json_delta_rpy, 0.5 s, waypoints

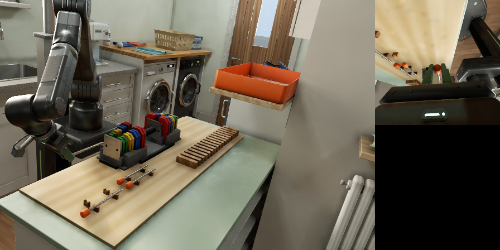R 323 -329 102, 0 58 -81, -100 1 0, 19. Base. Camera 1011 -914 573, -41 84 -35, 87 48 14

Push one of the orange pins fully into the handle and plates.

{"arm": {"position": {"x": -0.4, "y": 10.1, "z": -18.8}, "rotation": {"roll": 0.1, "pitch": 0.0, "yaw": 0.0}, "grip": 0.09}, "base": {"forward": 0.0, "left": 0.1, "turn_left": 0.0}}
